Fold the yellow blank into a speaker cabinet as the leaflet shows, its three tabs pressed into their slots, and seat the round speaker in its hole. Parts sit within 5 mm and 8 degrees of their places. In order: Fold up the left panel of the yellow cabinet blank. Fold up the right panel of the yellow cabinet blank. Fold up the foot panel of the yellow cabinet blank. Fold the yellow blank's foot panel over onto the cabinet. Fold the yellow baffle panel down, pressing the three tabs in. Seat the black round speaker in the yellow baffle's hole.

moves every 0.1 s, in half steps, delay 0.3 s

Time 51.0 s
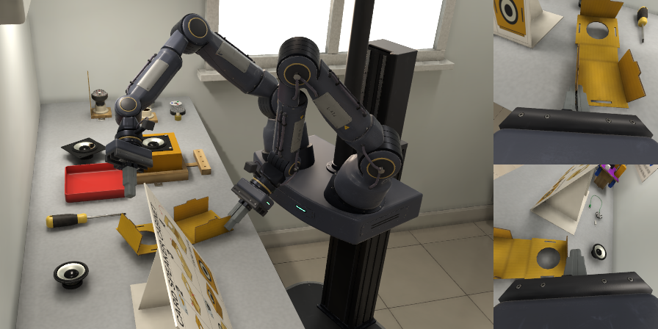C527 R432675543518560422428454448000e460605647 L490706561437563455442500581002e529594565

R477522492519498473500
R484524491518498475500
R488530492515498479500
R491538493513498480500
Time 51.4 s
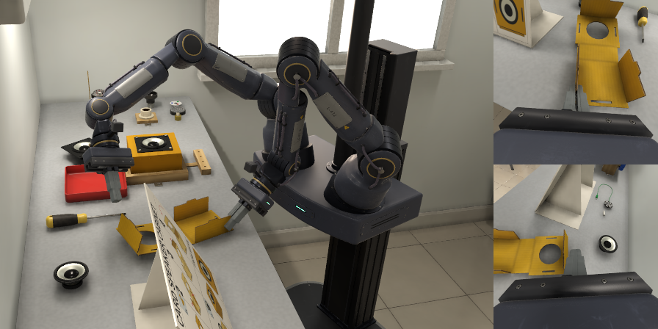C527 R424679542533566433422479441000e457615635 L490706561437563455442500581002e529594565

R495564493510500483500
R499584496508500488500
R502588499
R503574501
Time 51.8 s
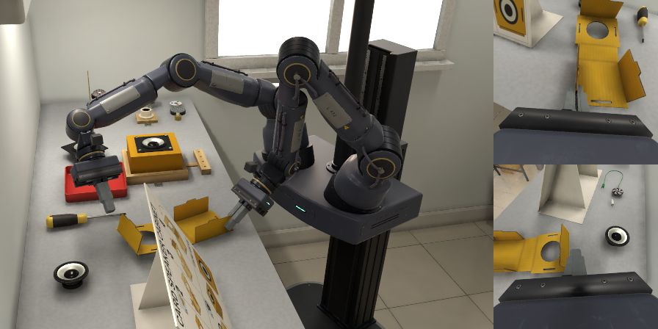C527 R422688540544567440421497439000e454629626 L490706561437563455442500581002e529594565

R504542500
R503514501
hold
hold
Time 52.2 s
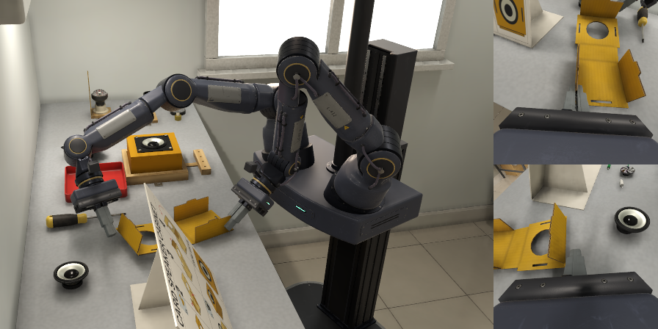C527 R422704540545567441421500439000e452640623 L490706561437563455442500581002e529594565

R511502506
R517502510
R515494511
R511482506
R509472505
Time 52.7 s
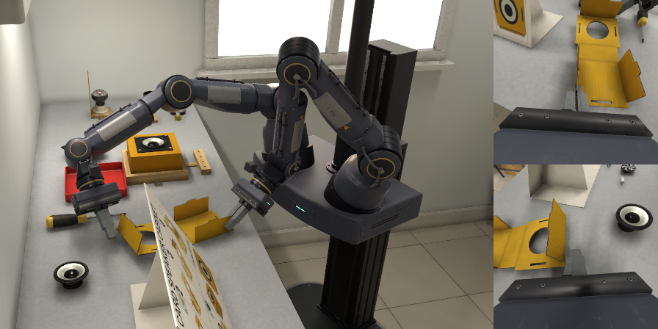C527 R423704541545567441421500439000e452637625 L490706561437563455442500581002e529594565

R511464506
R514456509
R520450513
R532440520
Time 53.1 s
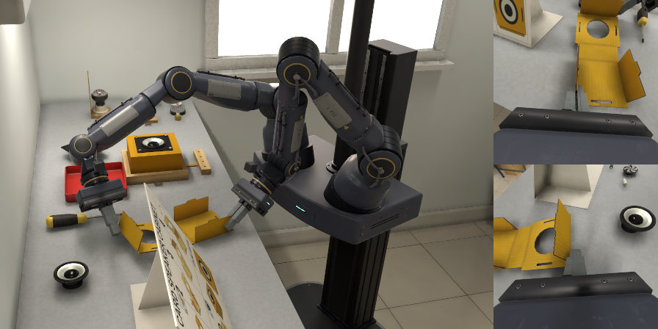C527 R425701542545567441421500439000e452632627 L490706561437563455442500581002e529594565

R541434527
R549436532
R556440538
R562450542
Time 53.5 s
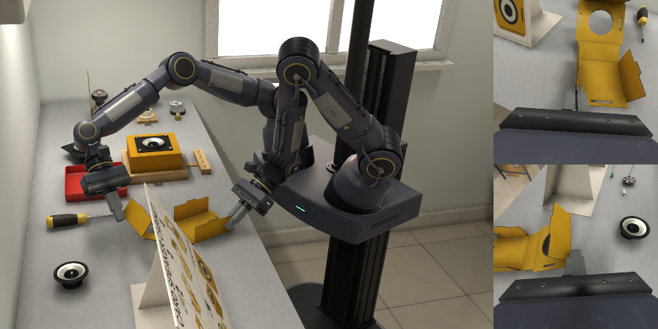C527 R429689545545567441420499439000e455619633 L491706561437563455442500581002e529594565

R568458546
R571470549
R574476550
R571484549
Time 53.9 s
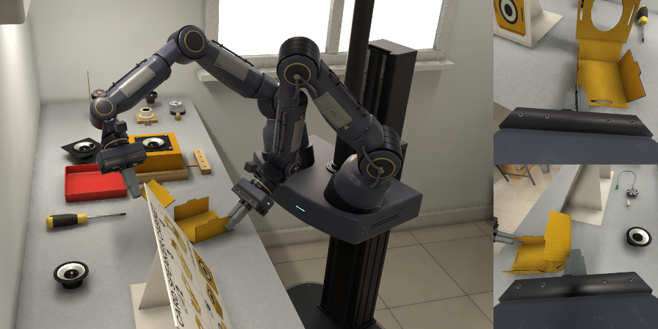C527 R440677553544567440420499440000e462604644 L491706561437564455442500581002e529594565

R566494547
R565504545
R565512545
R562522542
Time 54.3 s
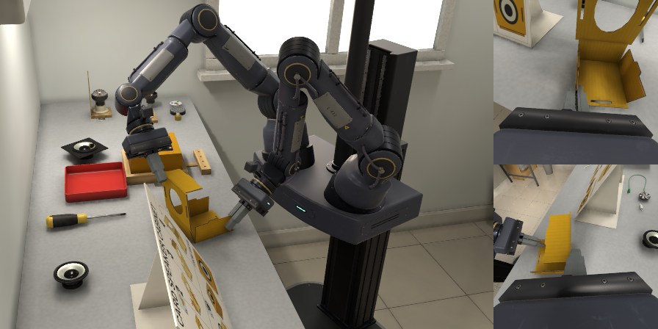C527 R454673563545567441420499440000e469594654 L491706561437563455442500581002e529594565

R556530538
R544530530
R532526521e493506514
R519522514e488508509
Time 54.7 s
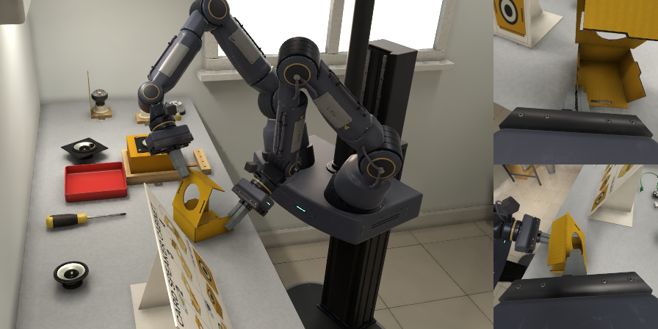C527 R467677572545567441420499440000e474590660 L491706561437563455442500581002e529595565

R512518508 L502500499500498500516
R508510503
hold
hold
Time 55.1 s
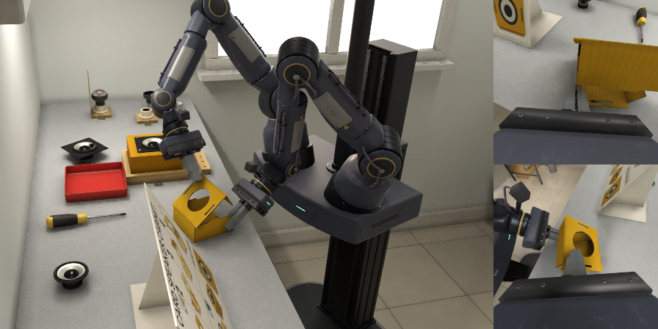C527 R472682576545567441421500439000e473591662 L490706561437563455442500582002e529595565

hold
hold
L505498502502500499500
L526494516506502493500
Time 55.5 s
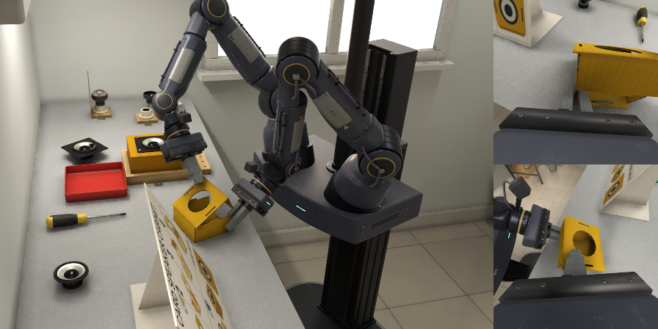C527 R473683576545567441421500439000e472591662 L491707561437563455442500581018e529595565

R503500501 L548490524508504488512
R505506502 L551484508509508486500
R508512503 L539478478509514486500
R510520504 L529470449510520483500
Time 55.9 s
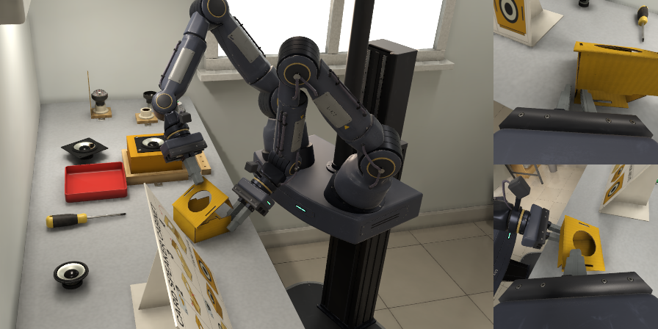C527 R473683576545567441421500439000e472591662 L494706563439566457442500582025e532592564

R511524506 L529462437510526483540
R511526506 L520458447505530491500
R509526505 L508458467501532502500
R506524504 L501460476500534506500
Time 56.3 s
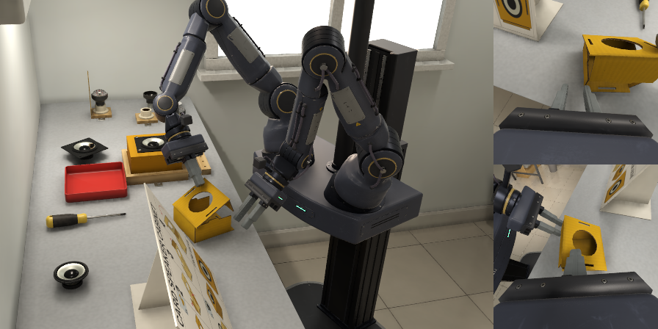C527 R474686577545567441421500439000e471592662 L501701557443575468452500588037e553582552

R506520504 L499458477499534509500
R505516502 L501456476499534509500
R503512503 L501458480499532507500
R503508501 L501464482500526506500
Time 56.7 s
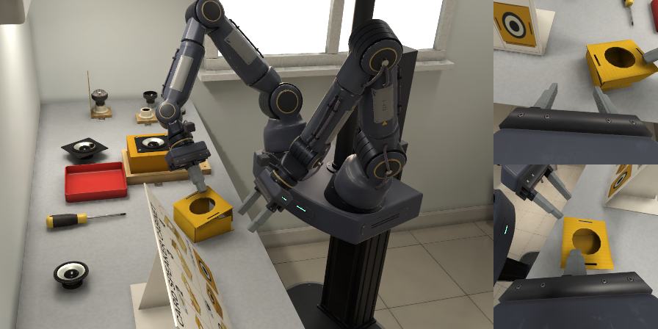C527 R475691578545567441421500439000e468594661 L503692550436575484474499596070e574578544

R501506502 L501474487500520504500
R503506501 L500478489500518504500
L501480491499516503500
R503504501 L503482490499516503500
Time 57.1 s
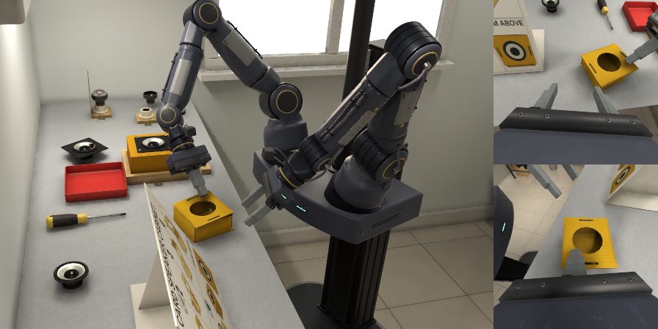C527 R476694578545567441421500439000e467596661 L503685545431572497494498600070e589578541

L503482490499514503500
L503482490500514504500
R500502500 L501484493500510504500
R500506500 L500492496
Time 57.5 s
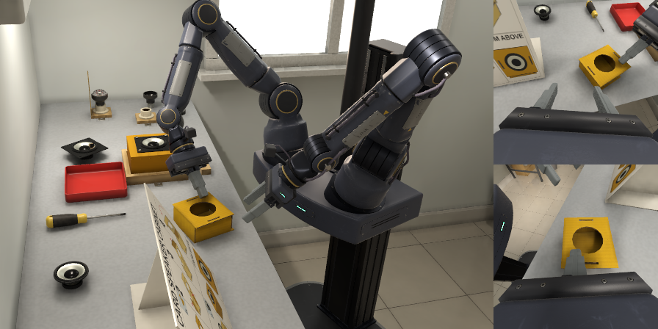C527 R476695578545567441421500439000e467596661 L503681543430571504506500600070e598582535

R501506502
R501506502
R503506501
hold
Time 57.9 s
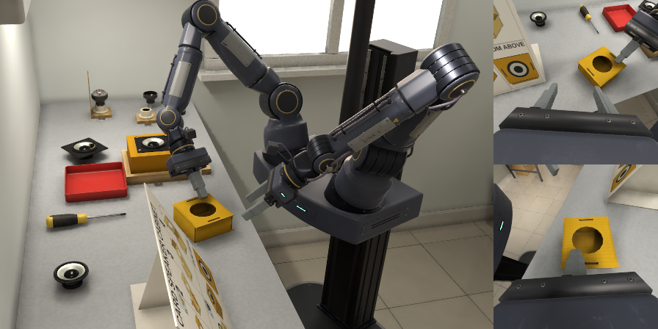C527 R476695578545567441421500439000e466597661 L503679542429570508511500599070e602585532

hold
R497484499500508500500
R490462491500516500540
R475442471498524501540
R456434451498530501540
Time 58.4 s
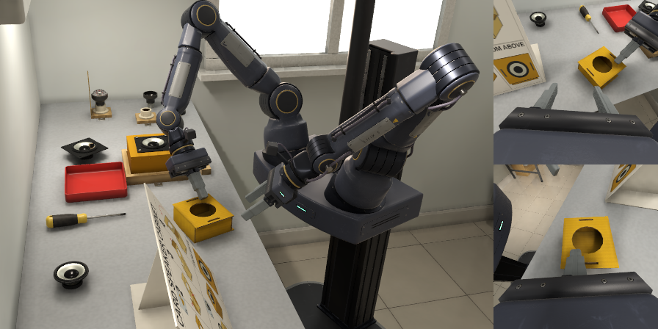C527 R476695578545567441420500439000e467596661 L503679542429569508511500599070e602585532

R442432437497534499540 L503498501
R436438433497534499540
R433444430498534501540
R430450427496536501540
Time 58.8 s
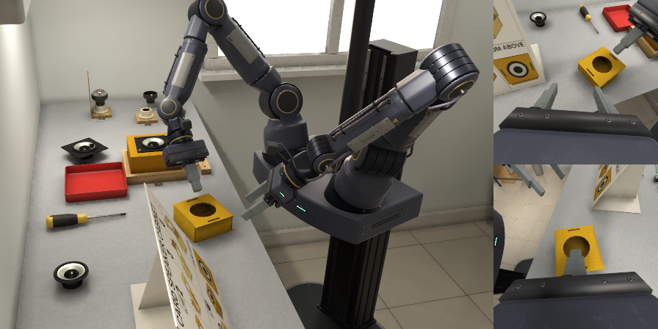C527 R469684571533566433411499455009e473590661 L503679542428569508511500599070e602585532

R429464425496536501540
R426476422496534501540
R422486419496534500500
R420494420496536500500
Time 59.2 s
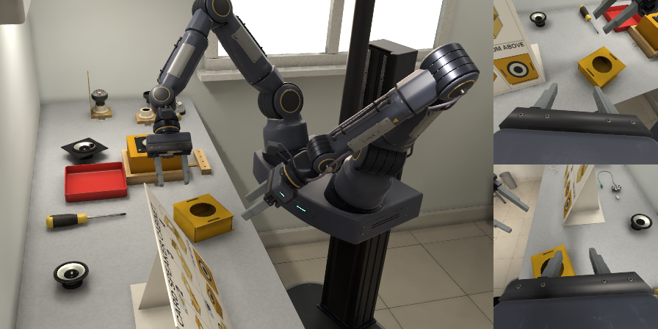C527 R454673556516565426402499478067e475589654 L503679542429569508511500599070e602585532

R424504423498536501500
R424512423498536501500
R425528427496536501500
R427542432496538501500
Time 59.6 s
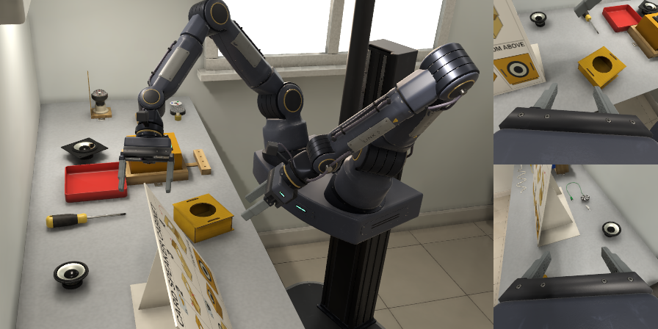C527 R438671539498563422400500503099e473593640 L503679542429569508511500599070e602585532

R434558438498536501500
R441564444498534501500
R449562454498530501500
R460552464496526501500
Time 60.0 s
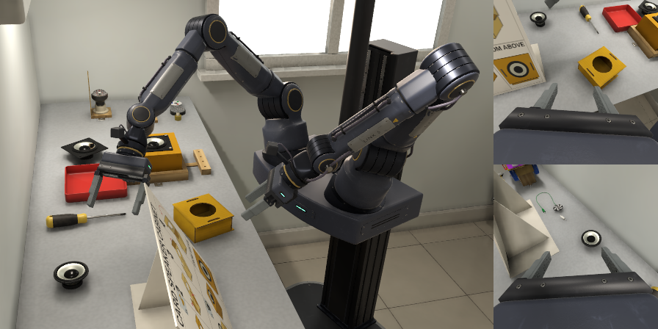C527 R423677524478562425404500528099e473601622 L503679542429569508511500599070e602585532

R478530483
R492512497501506502500
hold
hold
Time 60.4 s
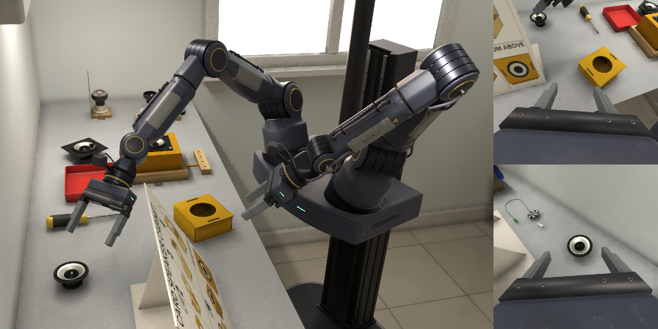C527 R413689514464561429411501546099e474612609 L503679542428569508511500599070e602585532

R487518484
R474532463
R474540457
R480534465
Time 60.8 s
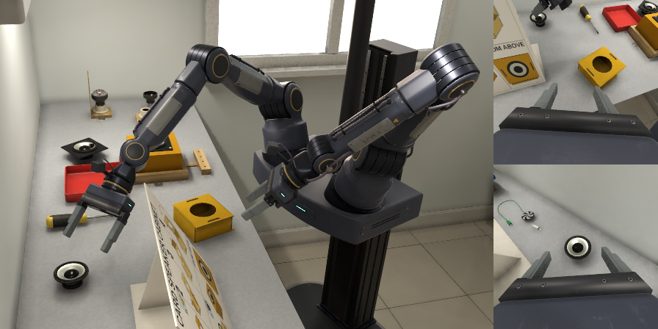C527 R413689513462561430412500547099e475613606 L503679542428569508511500599070e602585532

R485530474
R490524480
R494514490
hold
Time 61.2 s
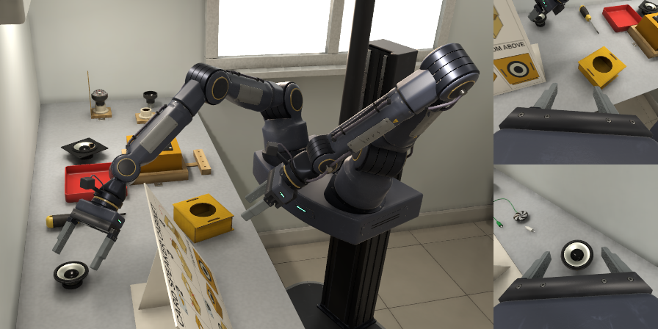C527 R408697505463561430412500547099e476626598 L503679542428569508511500599070e602585532

hold
R501498504498500501460
R501498504498500501460
R501498504500500500460
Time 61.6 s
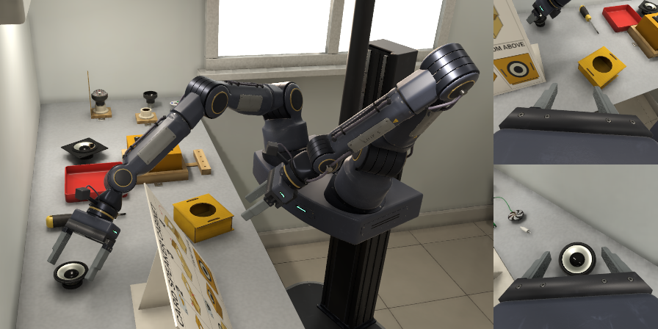C527 R406700503463561430412500547099e476630596 L503679542428569508511500599070e602585532

R501498502500500500468
hold
hold
R501496504
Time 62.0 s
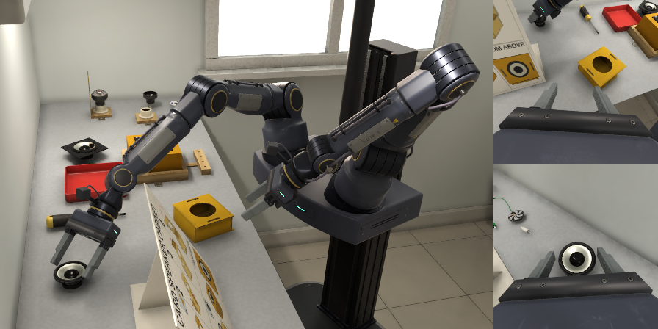C527 R406700503462561430412500547075e475630597 L503679542428569508511500599070e602585532

R501478504
R501456504
R503430507
R507416512
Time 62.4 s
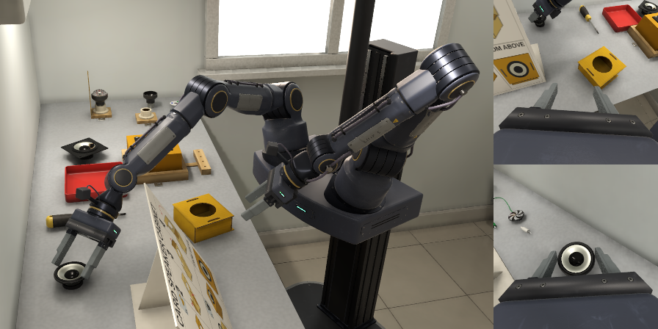C527 R407699503462561430412500547074e476629597 L503679542428569508511500599070e602585532

R509422516
R509442516
R504468511
hold
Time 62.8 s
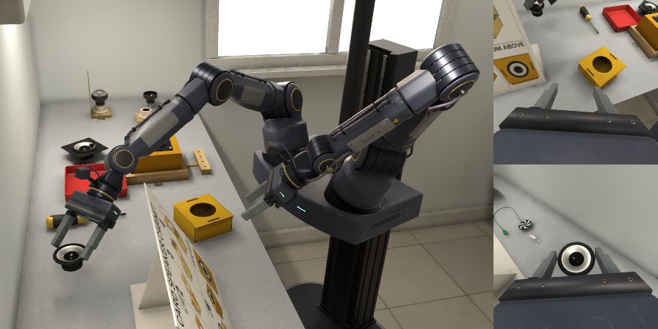C527 R408684505462560430412500547074e480619599 L503679542428569508511500599070e602585532

hold
hold
hold
hold
R500498504
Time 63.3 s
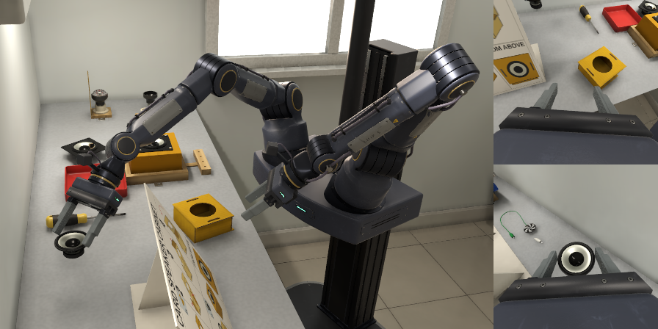C527 R408681506462561430412500547074e481616600 L503679542428569508511500599070e602585532

hold
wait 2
R522478522
R545460542
R564450558500502500500
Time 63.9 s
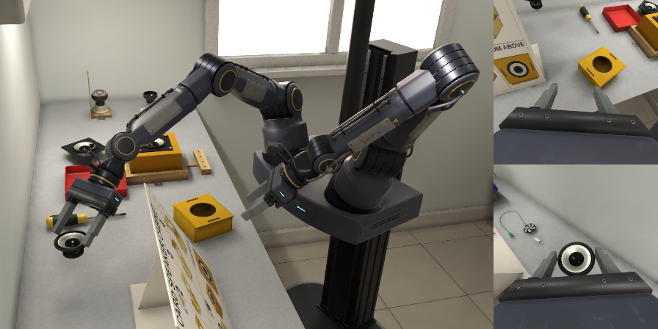C527 R408681506462561430412500547074e480616600 L503679542428569508511500599070e602585532

R573460568
R579472574
R580484576
R580494576
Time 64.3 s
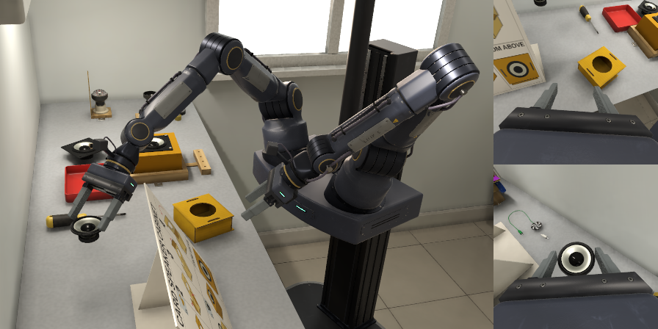C527 R419673516461560430412499548074e486599610 L503679542428569508511500599070e602585532

R580498576499502498500
R582500575
R583500577e513466570
R583500577e519470563
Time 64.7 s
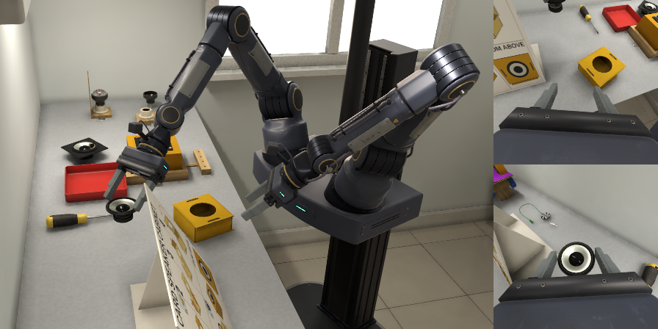C527 R435671531461560430413500549074e487587627 L503679542428569508511500599070e602585532

R584504574e518474560
R579512574502502499500e511482554
R579522574e508488546
R577534573e500496532
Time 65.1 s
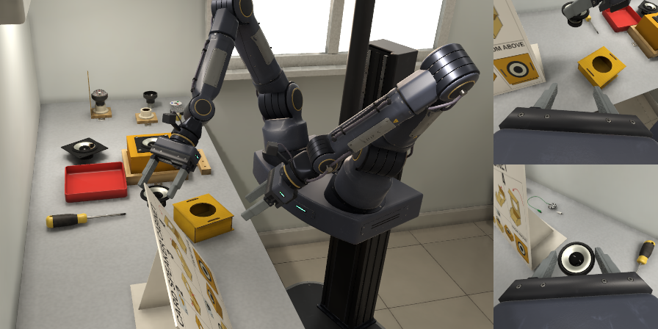C527 R452671547461560430413500549074e490581642 L503679542428569508511500599070e602585532

R575542569e493502516
R562542557e489506500
R548536545500502500500
R528520526
